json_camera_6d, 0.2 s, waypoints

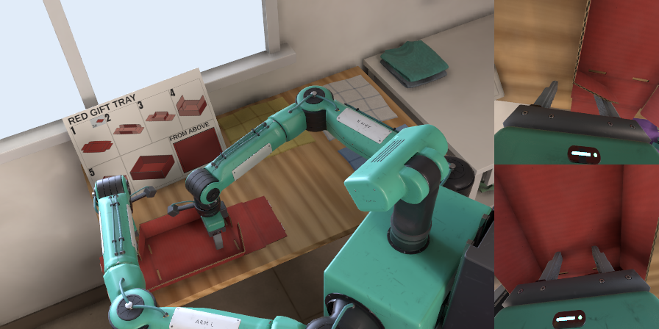R -90 197 1574, 9 69 72, -37 -65 66, 60. L -320 209 1576, 8 69 72, 38 65 -66, 74. Base. Camera 2040, -9 -68 -72
{"right": {"position": [-0.090, 0.197, 1.574], "rotation": [-0.924, 0.330, -0.193, -0.370, -0.650, 0.664], "gripper": 0.060}, "left": {"position": [-0.320, 0.209, 1.576], "rotation": [0.920, -0.332, 0.207, 0.382, 0.647, -0.660], "gripper": 0.074}, "base": [0.000, 0.000, 0.000]}

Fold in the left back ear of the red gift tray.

{"right": {"position": [-0.089, 0.203, 1.581], "rotation": [-0.924, 0.331, -0.190, -0.369, -0.646, 0.668], "gripper": 0.060}, "left": {"position": [-0.298, 0.206, 1.578], "rotation": [0.920, -0.337, 0.201, 0.381, 0.643, -0.665], "gripper": 0.079}, "base": [0.000, 0.000, 0.000]}
